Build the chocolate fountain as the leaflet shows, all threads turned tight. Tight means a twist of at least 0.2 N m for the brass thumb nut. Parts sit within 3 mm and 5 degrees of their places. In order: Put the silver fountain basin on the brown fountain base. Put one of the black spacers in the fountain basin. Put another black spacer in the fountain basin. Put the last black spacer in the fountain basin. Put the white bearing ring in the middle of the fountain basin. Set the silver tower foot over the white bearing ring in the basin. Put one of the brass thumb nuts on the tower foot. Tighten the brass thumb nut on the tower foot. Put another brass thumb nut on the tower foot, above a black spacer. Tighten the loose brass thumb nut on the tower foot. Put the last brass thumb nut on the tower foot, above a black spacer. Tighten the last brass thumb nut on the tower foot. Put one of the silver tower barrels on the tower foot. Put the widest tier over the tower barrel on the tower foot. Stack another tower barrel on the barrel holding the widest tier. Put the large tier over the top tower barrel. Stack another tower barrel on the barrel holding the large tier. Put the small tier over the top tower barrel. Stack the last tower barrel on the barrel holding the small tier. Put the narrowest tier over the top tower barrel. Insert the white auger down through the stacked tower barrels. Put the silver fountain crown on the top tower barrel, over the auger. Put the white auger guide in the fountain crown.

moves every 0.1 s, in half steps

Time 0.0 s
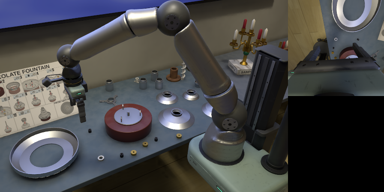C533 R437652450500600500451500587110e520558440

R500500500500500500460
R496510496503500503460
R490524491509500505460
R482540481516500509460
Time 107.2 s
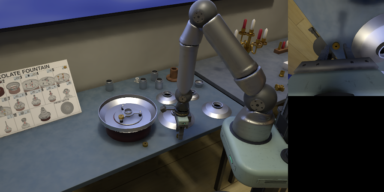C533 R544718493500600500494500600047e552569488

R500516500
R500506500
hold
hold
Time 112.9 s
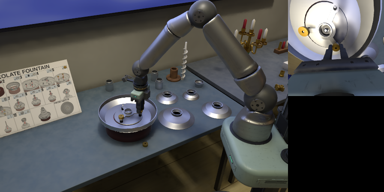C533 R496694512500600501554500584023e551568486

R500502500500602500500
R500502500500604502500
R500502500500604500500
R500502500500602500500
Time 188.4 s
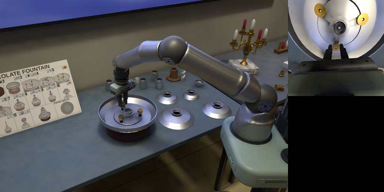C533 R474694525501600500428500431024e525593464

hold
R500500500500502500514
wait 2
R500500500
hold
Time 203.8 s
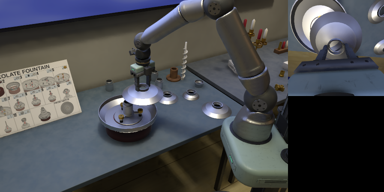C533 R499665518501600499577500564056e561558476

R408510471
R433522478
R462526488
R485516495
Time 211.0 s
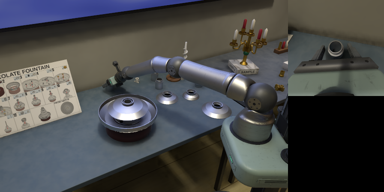C533 R445712607442562554568500573074e539639520

hold
hold
R500500500500500500461
hold
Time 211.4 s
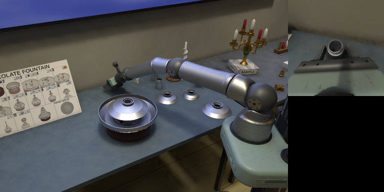C533 R445713607442561554568500573067e539639520

hold
hold
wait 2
R501480496
R502458490500498500500
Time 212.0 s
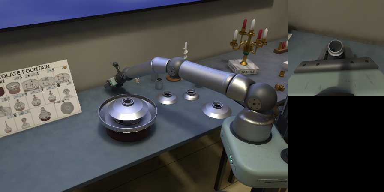C533 R445712607442562554568500573048e539637520

R509434473
R518424453500496500500
R523418435500496500500
R525422427500496500500
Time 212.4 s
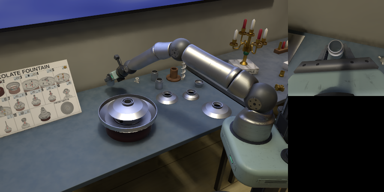C533 R449696598441561553566500575048e541611516

R528432420498494500500
R532442413498494498500
R532450409500494498500
R531456404500494500500
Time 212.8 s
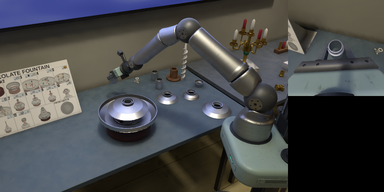C533 R455682578439561550563500578048e545588506

R533460405500494500500
R534462403500494500500
R534464401498494500500
R534466401498494500500
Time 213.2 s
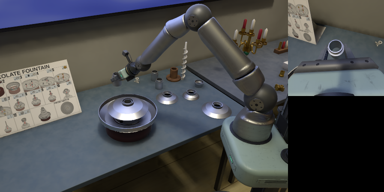C533 R463674557436561547559500580048e551572493

R534468401500494500500
R536468401500494500500
R536470401500492498500
R534474399500492498500
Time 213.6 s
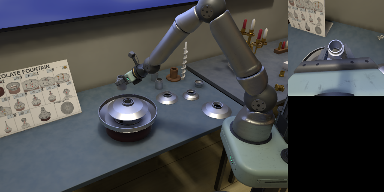C533 R471667535434561543555500583048e559560480

R532486400500494500500
R531498406500494500500
R523516433
R514526462500498500500
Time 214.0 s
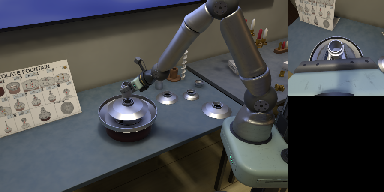C533 R478666516432561541552500586048e563555469

R503520484
R501506494
hold
hold
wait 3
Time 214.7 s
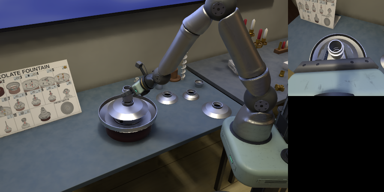C533 R478669513432561541551500586048e562556469

R500506500
R500512500
R500514500
R502510500
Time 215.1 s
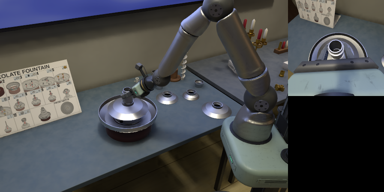C533 R478671513432561541551500586048e560557470

R500508500
R500508500
hold
hold
hold
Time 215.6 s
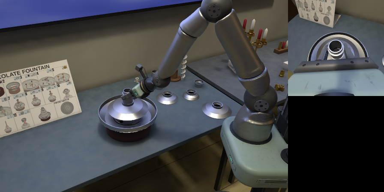C533 R478672513432561541551500586048e559558470

R500504500
R500508500
R500510500
R500510500
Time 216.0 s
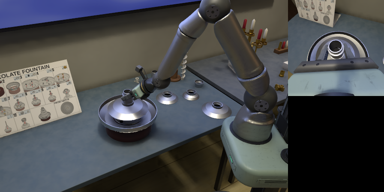C533 R478674514432561541551500586048e558559471

R500506500
hold
hold
R500502500500500500518
hold
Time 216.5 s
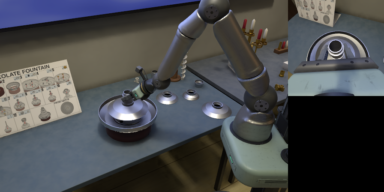C533 R478675513432561540551500586052e557559471

hold
hold
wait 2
R500480500500500500516
R500456500
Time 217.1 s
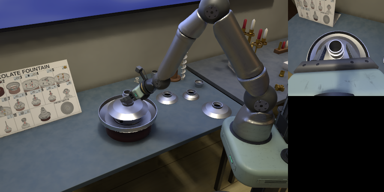C533 R478673514432561541551500586080e558558471

R504430501
R513418505498502498500
R550442514494508491500
R586478527489512484500
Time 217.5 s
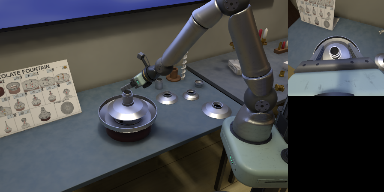C533 R484659515435564541554500584082e572550466

R599508534487514483500
R603526535489514484500
R602538532487514481500
R602542532487516483500
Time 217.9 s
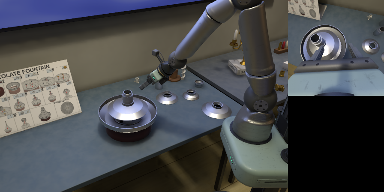C533 R503662521447574541561500579082e582547467

R600542532487514485500
R600542532485514483500
R600542532485514483500
R598544530487514485500
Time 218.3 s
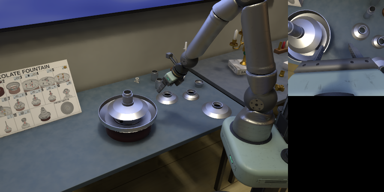C533 R528672529463585537570500571082e586547473

R600542530484516487500
R600542530484514487500
R600542530484514487500
R598542530484514487500
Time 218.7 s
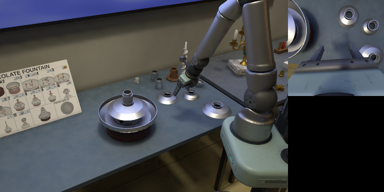C533 R550682536475592530578501563082e592548484

R598540530484514487500
R600540530482514486500
R598540528482514488500
R598540528484516489500
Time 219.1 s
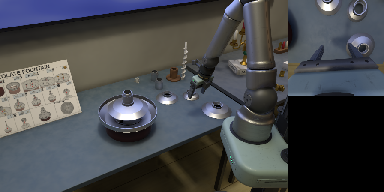C533 R572691542487597519584501554082e599552497

R598540528484516489500
R597540527482514488500
R595538527482514490500
R587538525484512491500
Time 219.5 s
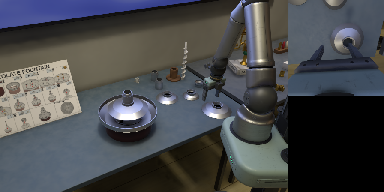C533 R594700548496600506590501544082e606558509

R567534520487510493500
R543528511493506496500
R522516504
hold
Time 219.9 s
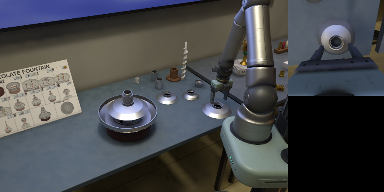C533 R605706551499600500592501540082e610564516

hold
hold
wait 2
R498500502
hold
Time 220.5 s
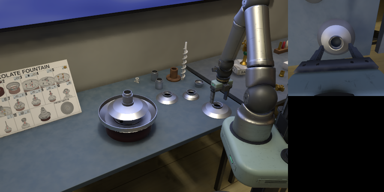C533 R604706551499600500592501540082e610564516

hold
hold
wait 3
R500516500498502498500
R500534500
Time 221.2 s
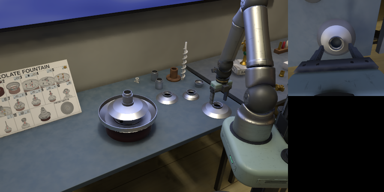C533 R604708551500600499592500539082e609565517

R500538502
R502532500
R500518500
hold
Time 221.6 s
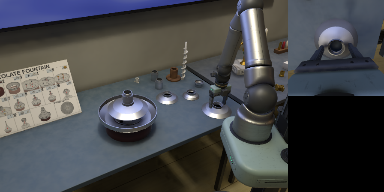C533 R604714551500600499592500539082e608570522

hold
R500500500500500500462
hold
hold
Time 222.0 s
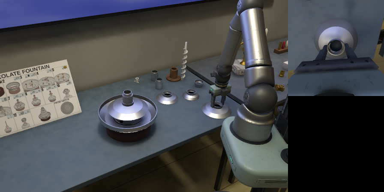C533 R604714551500600499592500539057e608570522

hold
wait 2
R496480499
R487460495
R466446487
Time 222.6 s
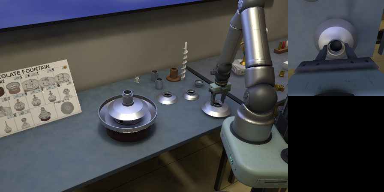C533 R603709551500600500592500539057e607566519

R442440482
R425440477
R416446473
R412448472
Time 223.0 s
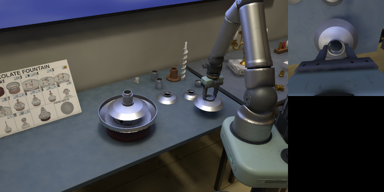C533 R588697546501600500592500539057e599558506

R410448472
R410450472
R410450472
R412450472
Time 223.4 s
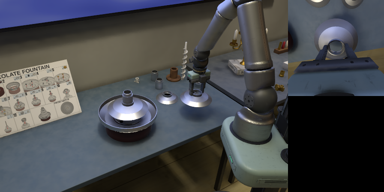C533 R567685540501600500592500539057e591552494

R412448472
R412450472
R412450472
R410450472
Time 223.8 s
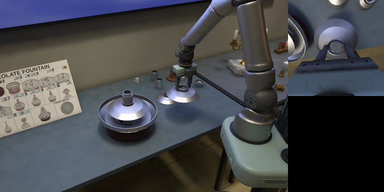C533 R548674533501600499592500539057e587550486

R410448472
R412450472
R412450472
R412450472
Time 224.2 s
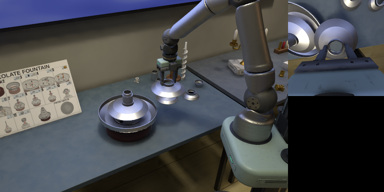C533 R528663527501600499592500539057e583549481

R410452472
R408458471
R406466471
R402478468e455522511
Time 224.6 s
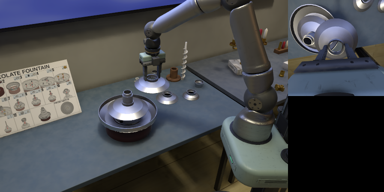C533 R507653521501600499592500539057e575552481

R400490468
R402502470
R410510472
R435520479
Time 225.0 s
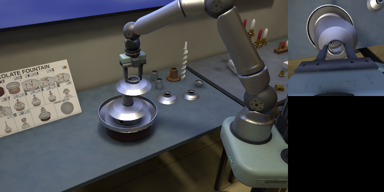C533 R486653514501600499592499539057e563559483

R462526488
R485518495
hold
hold
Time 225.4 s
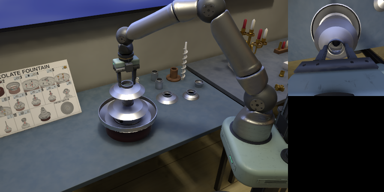C533 R481657512501600499592500539057e558562484

hold
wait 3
R502498500
hold
hold
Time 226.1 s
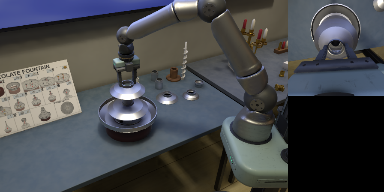C533 R481657512500600499592500539057e558562484

hold
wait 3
R500508500
R500518500
R500526500
